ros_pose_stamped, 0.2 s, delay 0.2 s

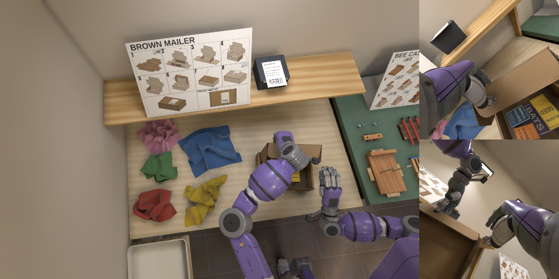R 515 -111 213, 98 -8 -16, 16 1 99, 27, tips 14 26 124, 20 68 125, 4 68 126, -12 68 122. L 638 32 219, -4 1 -100, -98 17 4, 21, tips 15 -31 122, 21 -67 124, 4 -68 124, -13 -68 122. Base. Camera 375 358 1216, 32 -3 -95, -13 -99 -1
right_pose: {position: {x: 0.5152, y: -0.1112, z: 0.2125}, orientation: {x: 0.554, y: 0.522, z: 0.433, w: 0.483}}
right_gripper: {position: 0.0267}
right_thumb: {thumb_x: 0.0144, thumb_y: 0.0264, thumb_z: 0.1245}
right_index: {index_x: 0.0202, index_y: 0.0682, index_z: 0.1254}
right_middle: {middle_x: 0.0036, middle_y: 0.0681, middle_z: 0.1257}
right_ring: {ring_x: -0.0125, ring_y: 0.0681, ring_z: 0.1219}
left_pose: {position: {x: 0.6377, y: 0.0325, z: 0.2192}, orientation: {x: 0.644, y: -0.765, z: -0.015, w: 0.012}}
left_gripper: {position: 0.0214}
left_thumb: {thumb_x: 0.0154, thumb_y: -0.0311, thumb_z: 0.1222}
left_index: {index_x: 0.0210, index_y: -0.0669, index_z: 0.1242}
left_middle: {middle_x: 0.0044, middle_y: -0.0681, middle_z: 0.1237}
left_ring: {ring_x: -0.0125, ring_y: -0.0677, ring_z: 0.1219}
base: {forward: 0.0000, left: 0.0000, turn_left: 0.000}

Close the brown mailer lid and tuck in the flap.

right_pose: {position: {x: 0.4985, y: -0.1772, z: 0.2094}, orientation: {x: 0.575, y: 0.611, z: 0.383, w: 0.386}}
right_gripper: {position: 0.0298}
right_thumb: {thumb_x: 0.0145, thumb_y: 0.0244, thumb_z: 0.1245}
right_index: {index_x: 0.0210, index_y: 0.0691, index_z: 0.1256}
right_middle: {middle_x: 0.0037, middle_y: 0.0694, middle_z: 0.1257}
right_ring: {ring_x: -0.0124, ring_y: 0.0700, ring_z: 0.1219}
left_pose: {position: {x: 0.6341, y: 0.0333, z: 0.2055}, orientation: {x: 0.639, y: -0.764, z: 0.070, w: -0.058}}
left_gripper: {position: 0.0242}
left_thumb: {thumb_x: 0.0155, thumb_y: -0.0286, thumb_z: 0.1240}
left_index: {index_x: 0.0210, index_y: -0.0675, index_z: 0.1252}
left_middle: {middle_x: 0.0044, middle_y: -0.0691, middle_z: 0.1247}
left_ring: {ring_x: -0.0125, ring_y: -0.0664, ring_z: 0.1218}
base: {forward: -0.0001, left: 0.0000, turn_left: 0.000}
